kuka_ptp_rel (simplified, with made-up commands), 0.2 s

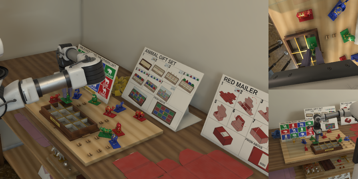R joints 23 102 -96 107 -79 81 -8, 661 240 109, 0 0 -100, 100 1 0, 16. Torso joints 606. Base. Camera -77 -1132 913, 58 68 -44, 78 -62 5

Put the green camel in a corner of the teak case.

PTP_REL {A1 -0.48, A2 -0.58, A3 -0.89, A4 0.16, A5 -0.84, A6 -0.70, A7 0.59}
GRIP(0.0)
